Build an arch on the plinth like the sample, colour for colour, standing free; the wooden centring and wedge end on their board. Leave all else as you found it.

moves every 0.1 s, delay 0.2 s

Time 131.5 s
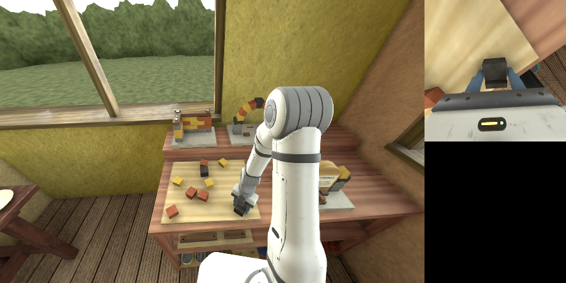C540 R535683339494600493581500441048e540536314 E508539

hold
R500500500500500500493
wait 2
R500494500500500500504
R501487500500501500500
R502475501500502500500
R505465502500504500500
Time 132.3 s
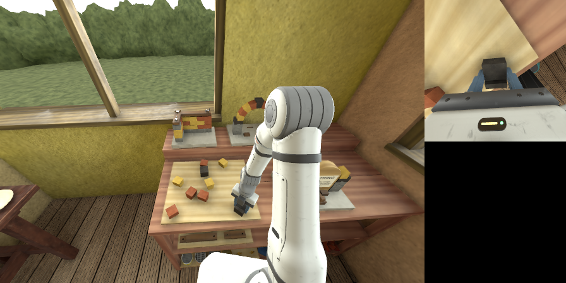C540 R535681339494600493580500441048e540535311 E508539

R517460508500509500500
R530463513500515500500
R541470518500518499500
R546477520500518499500
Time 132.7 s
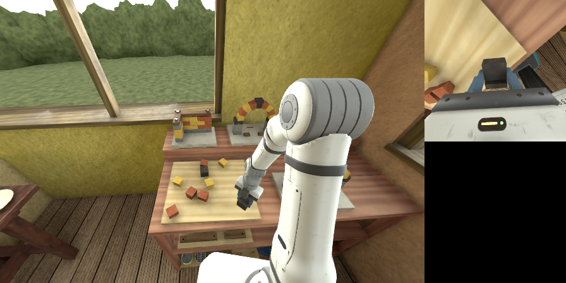C540 R539668341494600494575501434048e542529302 E508539

R548482521500518499500
R549484522500518500500
R549484522500518499500
R549484521500518499500
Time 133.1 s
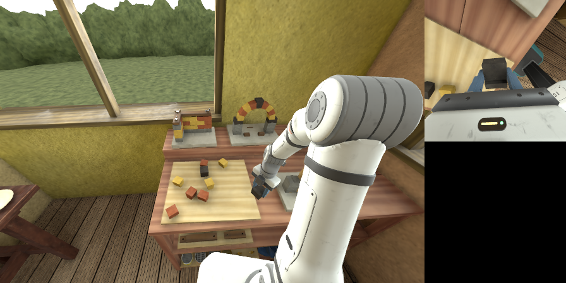C540 R557659349493600495556500417048e549527296 E508539

R549484521501517499500
R549484521501518500500
R549485521500518500500
R548488521500518500500
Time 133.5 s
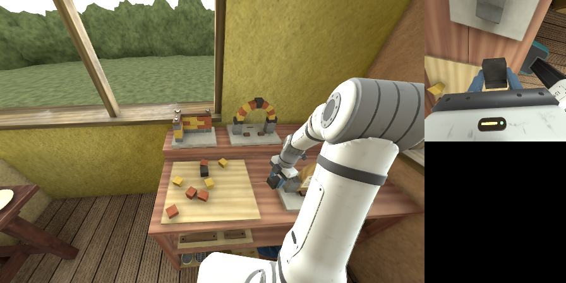C540 R580652359492600498530501405048e559529298 E508539

R546495518500516500500
R540502514500514500500
R528507508500509500500
R515508504500505500500
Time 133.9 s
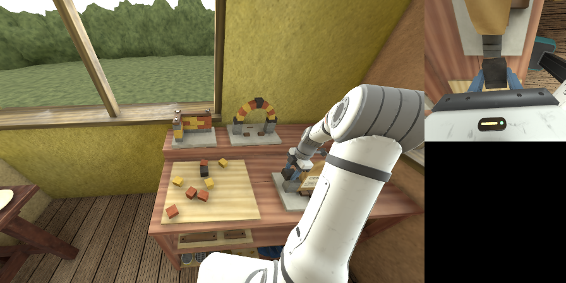C540 R596649366491600500510500401048e566532301 E508539

R506506501
hold
hold
R500499500
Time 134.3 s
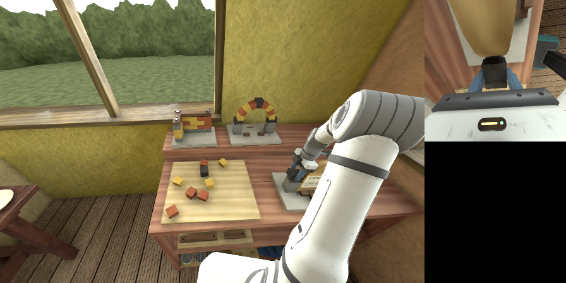C540 R602652367491600500503500400048e571536304 E508539

hold
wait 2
R502504499
R505509499
R506511499
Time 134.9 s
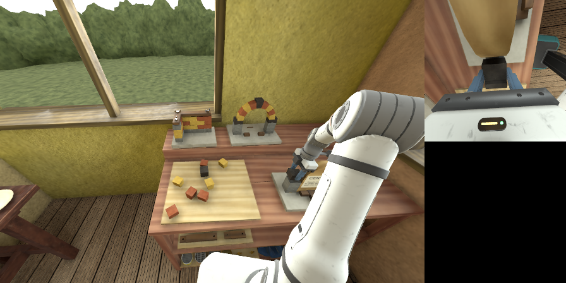C540 R602652367491600500503500400048e571536305 E508539

R505510500500501499500
R503508500
R501507500
R499504500
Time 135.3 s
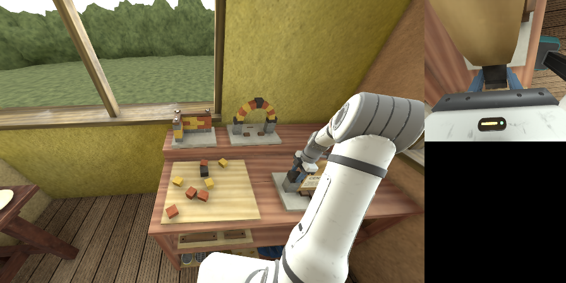C540 R604656367492600500503500400048e573538306 E508539

hold
hold
hold
hold
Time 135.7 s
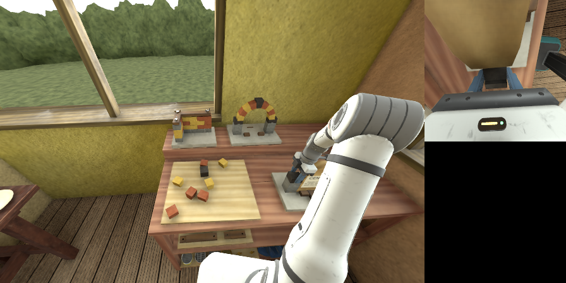C540 R604658367492600500503500400048e573538307 E508539

R499500500500500500517
hold
hold
hold
hold
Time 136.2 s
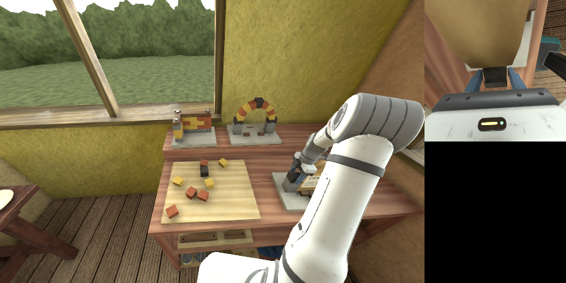C540 R604658367492600500503500400062e573538307 E508539

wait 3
R500493500
R500485500500499501500
R497472500499498501500
R490465500498496501500
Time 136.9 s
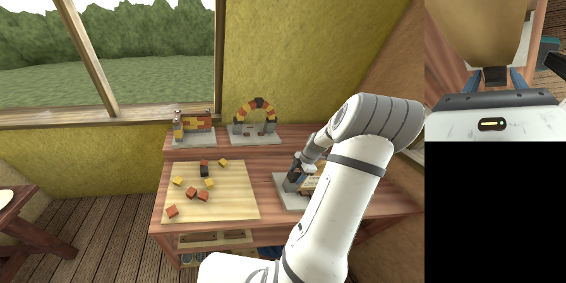C540 R604655367491600500503500400065e572538306 E508539

R471470501497493501500
R453482502496490502500
R442496503495488503500
R440503503494488504500
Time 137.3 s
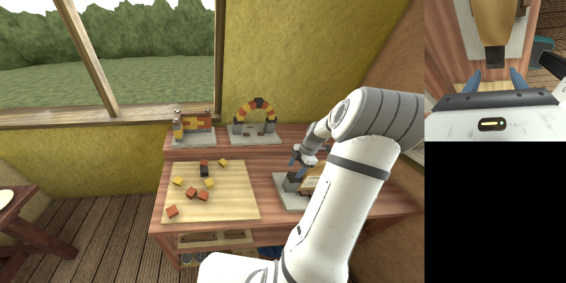C540 R597645368490599497510498401065e568534303 E508539

R441507503494488504500
R441508503494488504500
R440508503495488504500
R440508503495488505500
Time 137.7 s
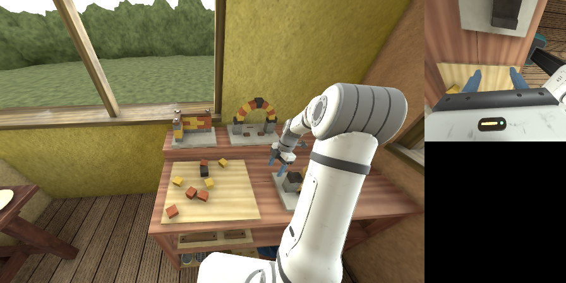C540 R573646369488598487527491404065e559533305 E508539

R441508503495489505500
R441507503495489506500
R440507504496489506500
R441507504496488506500
